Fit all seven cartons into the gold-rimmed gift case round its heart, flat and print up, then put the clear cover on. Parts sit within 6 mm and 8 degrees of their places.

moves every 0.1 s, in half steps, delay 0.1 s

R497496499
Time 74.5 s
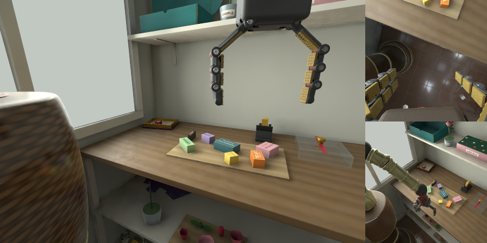C516 R530510325500600500600500490132e458365319

B503499500
B512495500
B523490500
R502500504 B533485500
B538483500
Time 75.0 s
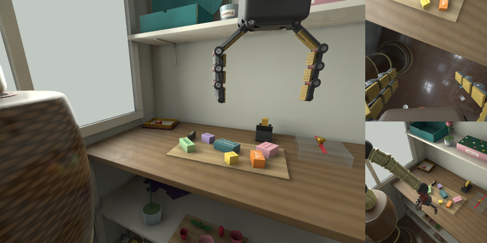C516 R534510332500600500600500490132e462366326

B539483500
B535485500
B526489500
B514494500
hold
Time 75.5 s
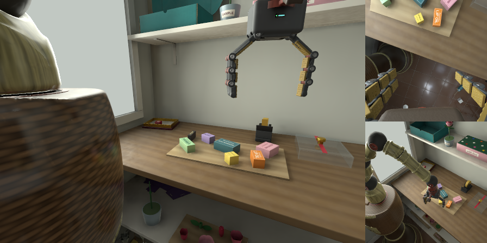C516 R542511348499600500600501490132e469365340

hold
hold
hold
hold
hold
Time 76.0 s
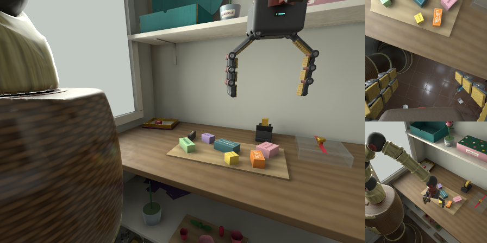C516 R542510347499600500600501490132e470366340

hold
hold
R497496497
R497500499
R498510501e505516502
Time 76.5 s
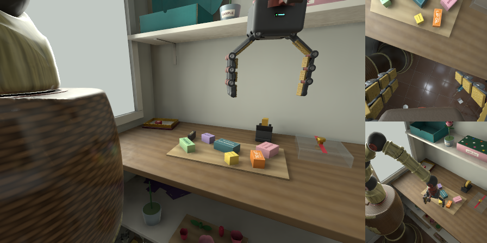C516 R542510347499600500600501490132e470366340

R499522498e504528500
R497534497e503540501
R498540496e504544500
R497550497e509550500
R497550499e509550500
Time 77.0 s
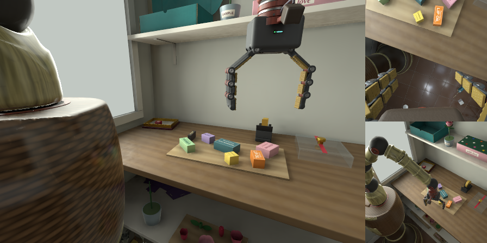C516 R542520347499600500600501490132e471375340

R497544499e507548501
R499538498e504546500
R498536496e502544499
R497540497e504546500
R497538499e503544501
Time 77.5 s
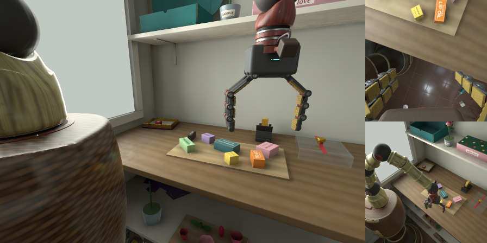C516 R542531347499600500600501490132e471386340

R497542499e505546502
R499540498e504546500
R497538499e503544501
R499538498e503544501
R497536499e503544501
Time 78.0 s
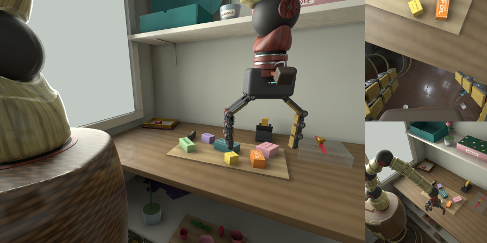C516 R542542347499600500600501490132e471396340

R497538499e504544500
R499538498e504544500
R499538498e504544500
R498538496e504544500
R497536499e503542501
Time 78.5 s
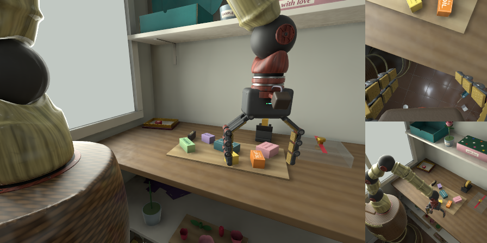C516 R542553347499600500600501490132e471407340

R497536499e503542501
R497534499e503542501
R499530498e500540500
R497522497e497534499
hold
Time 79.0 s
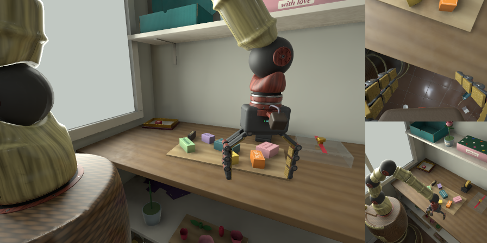C516 R542561347499600500600501490132e470416340

hold
hold
R499500498
hold
hold
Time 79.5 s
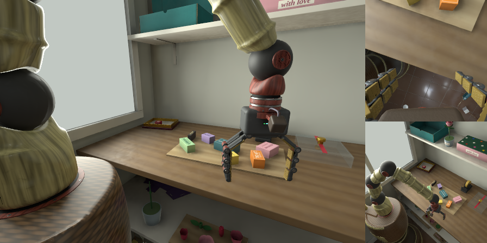C516 R542562347499600500600501490132e470417340

R506480517500502500460
R516466539500504500460
R530468570500506500460
R535486592500508500500
R543496603502508499500
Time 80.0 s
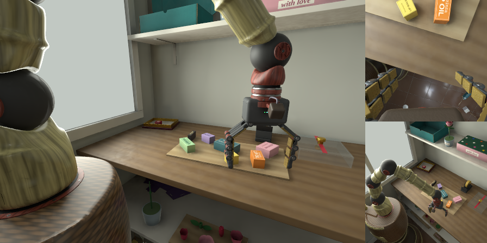C516 R547557359499600499599501486129e472417346

R544498605502508499460
R543498603502508499460
R542498602501508497460
R538500593503508497460
R531504578504506498462
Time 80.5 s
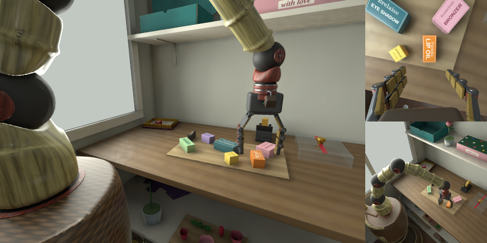C516 R558557385499600499598500479087e480424358

R522504554
R513502534502502499500
R504500514
hold
hold
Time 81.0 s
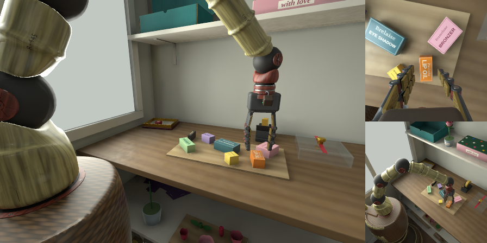C516 R562559393500600500597500477059e483428362

hold
hold
R497494497
hold
hold
R497496497
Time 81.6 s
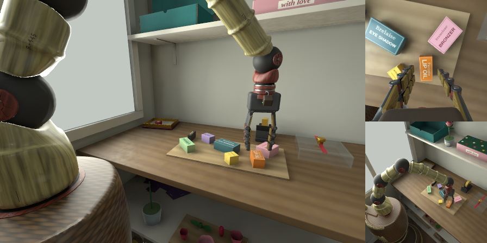C516 R562558393500600500597500477059e483428362

hold
hold
R500510500
R501526502
R499536503
R500532500501500497475
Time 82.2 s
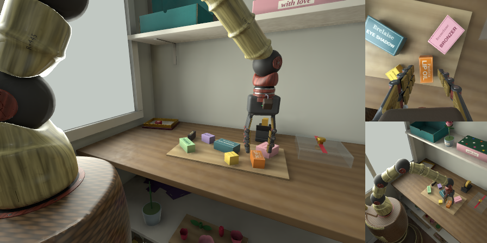C516 R562563394499600500597501477059e485430363

R499520498
R497512497
hold
hold
hold
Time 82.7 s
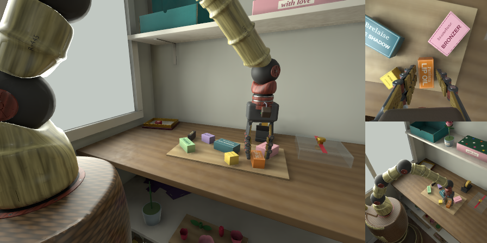C516 R562567394501600500597499477041e486431363

hold
hold
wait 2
R497468499
R494440505
R478420528500502500500
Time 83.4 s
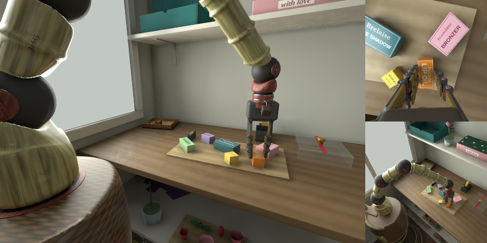C516 R562562394501600500597499477036e483429362

R456428553
R443448577
R434470587
R430484592
R430486592
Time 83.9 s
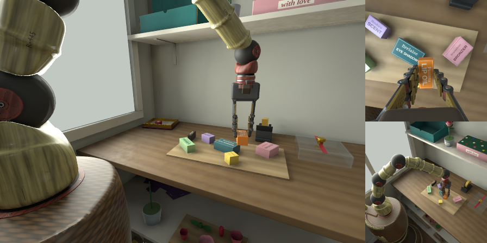C516 R549551412501600500597499476036e473423369

R430486592502502499500
R429488590
R427490591503502501500
R430492592
R430492592501502502500
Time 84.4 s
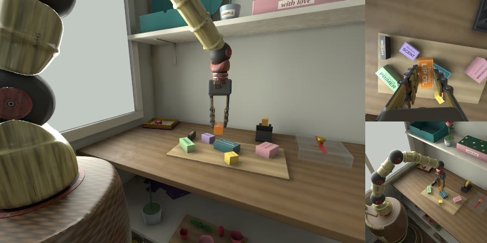C516 R532549436501600500597499475036e465422378

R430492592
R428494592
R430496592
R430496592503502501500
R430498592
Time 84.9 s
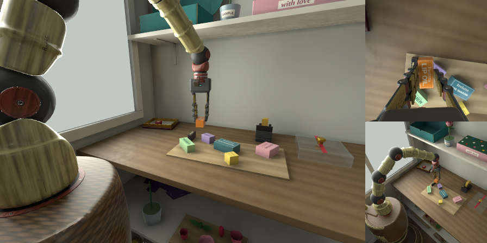C516 R515549459501600499596499474036e458424389

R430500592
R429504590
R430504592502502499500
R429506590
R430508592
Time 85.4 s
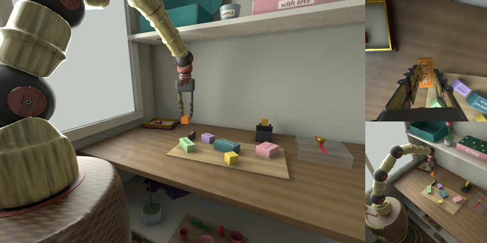C516 R498550483501600500596499472034e452430402

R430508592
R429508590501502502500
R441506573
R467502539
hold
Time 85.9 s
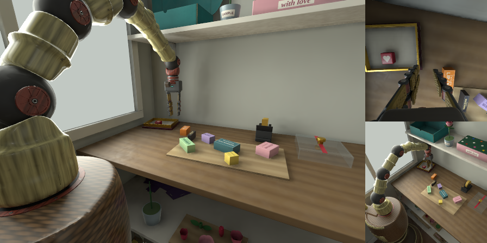C516 R483553503501600499596499471034e447439414

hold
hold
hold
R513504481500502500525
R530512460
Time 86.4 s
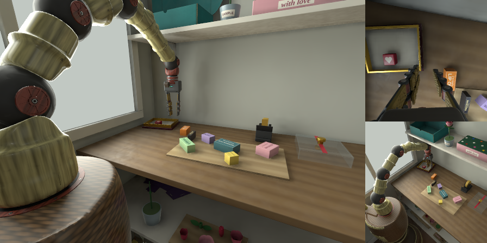C516 R484553502501600500596499471034e447438413

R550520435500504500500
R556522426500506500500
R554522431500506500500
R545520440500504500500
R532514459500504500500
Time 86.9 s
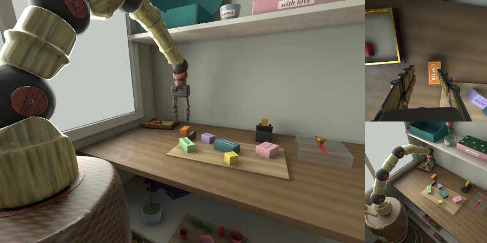C516 R497559486500600500595500467059e454435406

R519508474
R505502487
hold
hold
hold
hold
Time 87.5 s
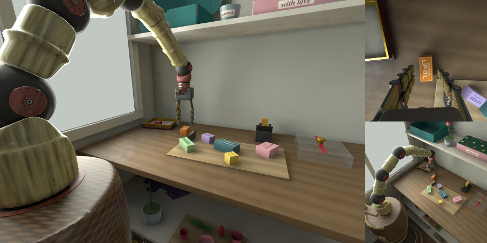C516 R499561482500600500594500466059e455435405

R500510500
R500524500
R500532500
R500528500500500500475
R497520497
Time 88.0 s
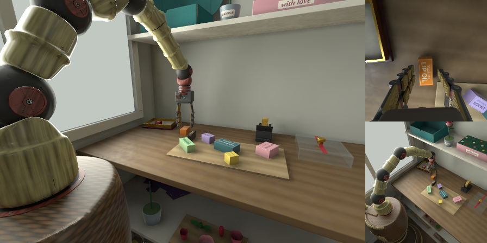C516 R500567483500600500594500466059e456438407

R497514497
hold
hold
hold
hold
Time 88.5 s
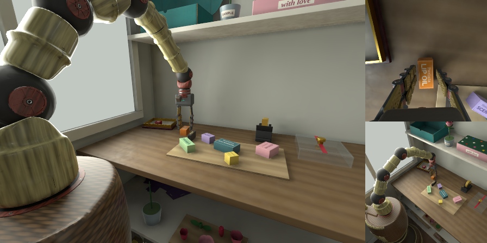C516 R499569483500600500594500466042e457439408

hold
hold
hold
R497470499
R495444503
R481420520502498499500
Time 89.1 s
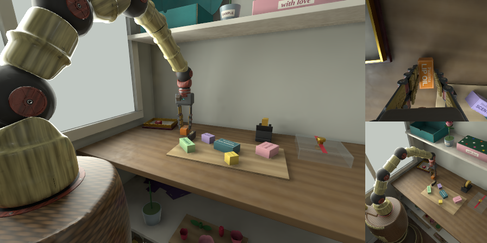C516 R499564483500600500594500466036e456437406

R462424537
R444446561500496500500
R435474574500496500500
R429496581500496500500
R431498580500496500500
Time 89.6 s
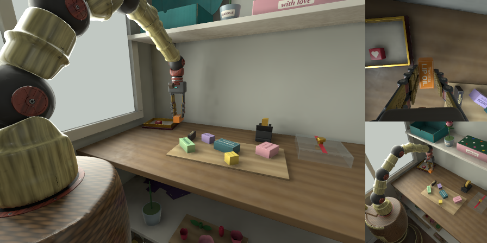C516 R487554498500600500595500469036e449437412

R438498570502496499500
R448496559
R463500539503498501500
R478498523
R491498509
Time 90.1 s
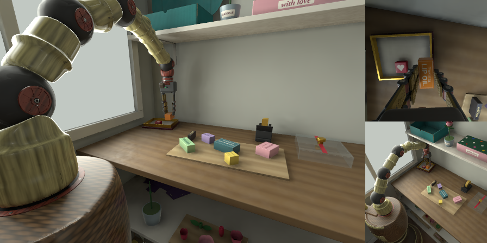C516 R475554512500600500596500471036e444444419

R496496502
hold
hold
R499504498500498500500
R500510500
R500516500498500501500
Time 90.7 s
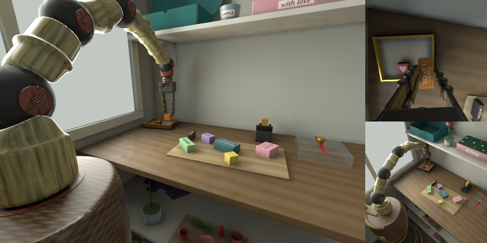C516 R475555512500600501596500472036e444445420

R498518501
R499518498
R498516496
R498516496
R498518496
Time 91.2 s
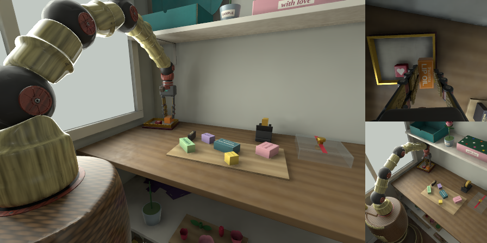C516 R475560513500600500596500472036e444447422

R499518498
R500516496
R502514495
R501510493
hold
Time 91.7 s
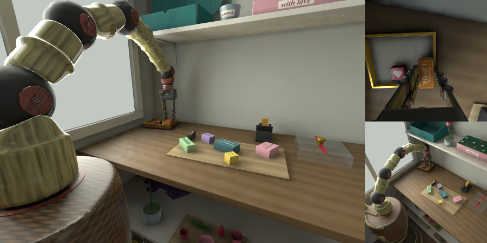C516 R475565512500600500596500472036e445449423

hold
hold
R499498498500500500507
hold
hold
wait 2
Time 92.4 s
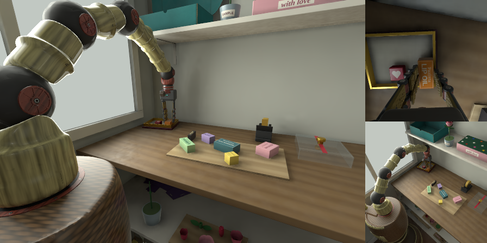C516 R476566512500600500596500471041e445449423

hold
hold
hold
R498470496
R503448492500502500535
R524436467502510499500
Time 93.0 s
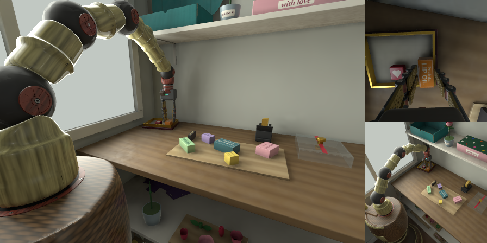C516 R476562512500600500596500471043e445447421

R546448433500520500500
R567464410500526500500
R570478404500526500500
R572490403500526500500
R570494404499528498500
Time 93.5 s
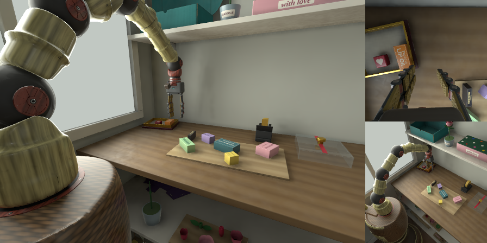C516 R490554492500600501588501453062e450434407

R572500403497528499500
R572504403497528499500
R572508403500528500500
R570508404500528500500
R569508400499526498500
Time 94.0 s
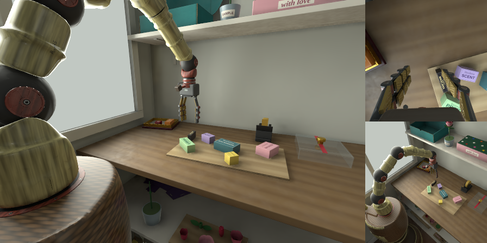C516 R509556468500600501574501433078e458429395

R569506405499526498500
R563506412499524498500
R554506425497522499500
R539506445497516499500
R524502467499510498500
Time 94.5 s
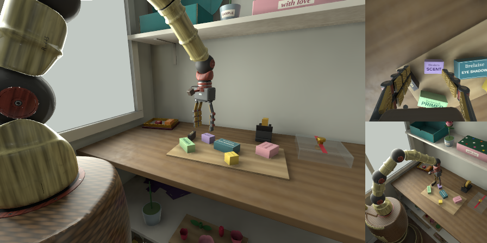C516 R524558447500600500559500419078e464427386

R509500485
R501496493
hold
hold
hold
R499510498498502501500
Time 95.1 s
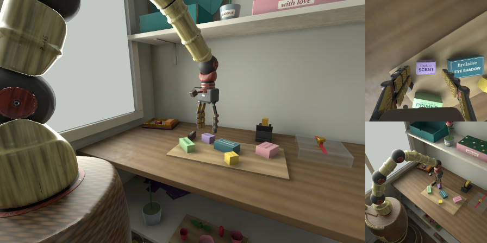C516 R525559445501600500558500419078e465427385

R499524498
R497532497
R497528497500500500474
R497518497
R499512498
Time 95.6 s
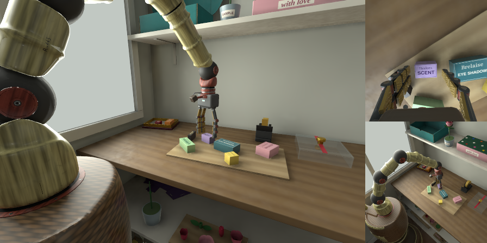C516 R525566445500600499557499418078e467430388

hold
hold
hold
R497496497
hold
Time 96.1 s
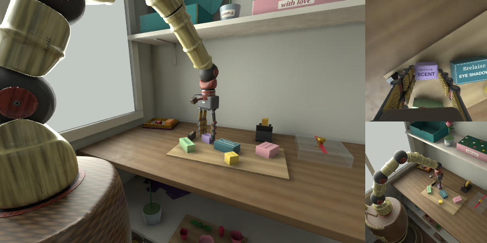C516 R525567445500600499557500418055e468431388

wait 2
R496468500
R492438506
R474420530502510499500
R450430554500520500500
R432450577500528500500
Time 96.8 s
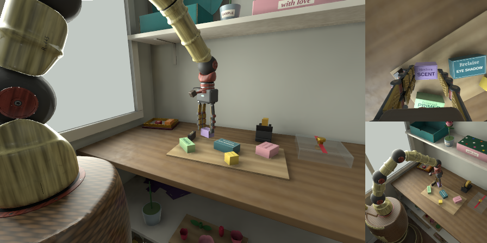C516 R522556449500600500554500416055e462426387

R425472590500530500500
R422488589501532502500
R423488590503534501500
R421488587503534501500
R419492588502532499500
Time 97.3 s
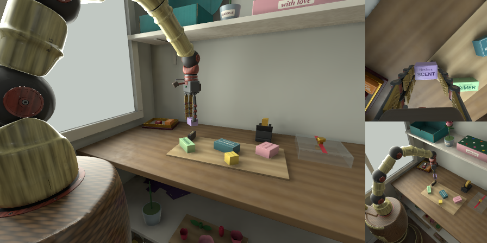C516 R504551471500600500529500404055e453427397

R420496590500532500500
R420500590501534502500
R423502590503534501500
R424506588503534501500
R422508589503532501500
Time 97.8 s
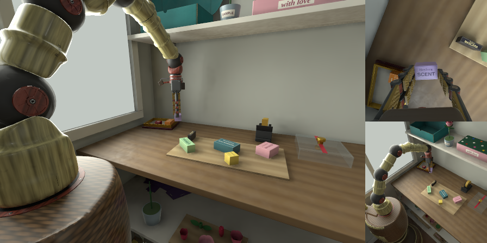C516 R484551494500600499500499400055e446435410

R423508586503532501500
R428508579502530499500
R439504568502526499500
R456502549503518501500
R473502528503512501500
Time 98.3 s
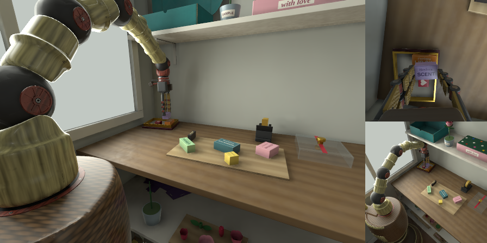C516 R467554515501600499475499403055e439445422

R490498511
hold
hold
hold
hold
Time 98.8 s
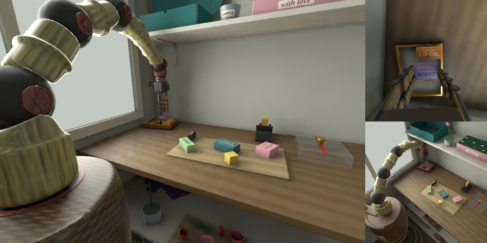C516 R465554517500600500472500404055e439446422

hold
hold
R501496497
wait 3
R501502497
R502510495500502500500
R502516495
R501516497
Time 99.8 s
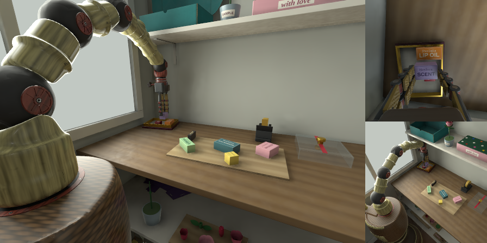C516 R466556517500600500471500404055e439447423

R503514497
R503512497
R503514497
R501518497
R499524498
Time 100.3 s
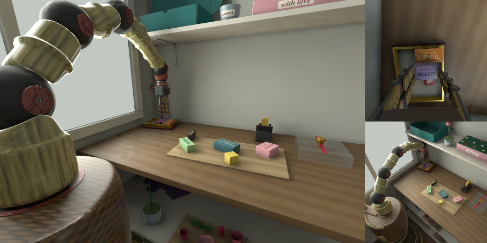C516 R466561517500600500471500404055e440449424

R499524498
R498518496
R498510496
hold
R499498498
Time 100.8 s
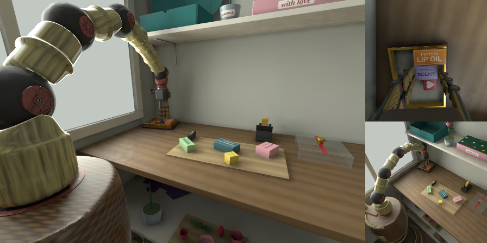C516 R466566517500600500471500404055e440451425

hold
hold
R499498498500500500507
hold
hold
hold
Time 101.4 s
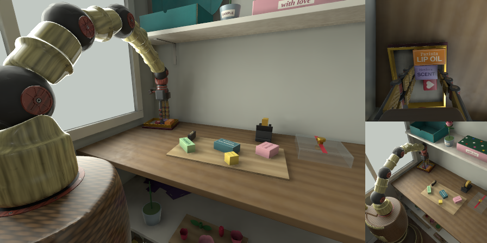C516 R466566517500600499471499404055e440451425

hold
hold
hold
R501496497
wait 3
R499472498
